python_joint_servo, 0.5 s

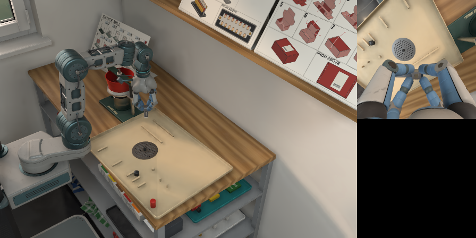R joints 21 -18 0 104 1 76 -16, 536 -78 212, 0 -1 -100, 98 22 0, 23, tips 0 -19 156, 19 0 156, 0 23 157, -24 0 157. Torso joints 594. Base. Camera -183 -1283 1263, 47 62 -63, 80 -60 1
arm.servo_j([0.369, -0.322, 0.000, 1.817, 0.023, 1.326, -0.285])
arm.gripper.move(0.023)
arm.move_thumb(0.000, -0.019, 0.156)
arm.move_index(0.019, 0.000, 0.156)
arm.move_middle(0.000, 0.023, 0.157)
arm.move_ring(-0.024, 0.000, 0.157)
torso.move(0.594)
base.move(0.000, 0.000, 0.000)

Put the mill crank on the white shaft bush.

arm.servo_j([0.324, -0.409, 0.010, 1.749, 0.008, 1.380, -0.519])
arm.gripper.move(0.009)
arm.move_thumb(-0.001, -0.006, 0.150)
arm.move_index(-0.001, 0.001, 0.145)
arm.move_middle(-0.003, -0.001, 0.144)
arm.move_ring(0.002, 0.001, 0.143)
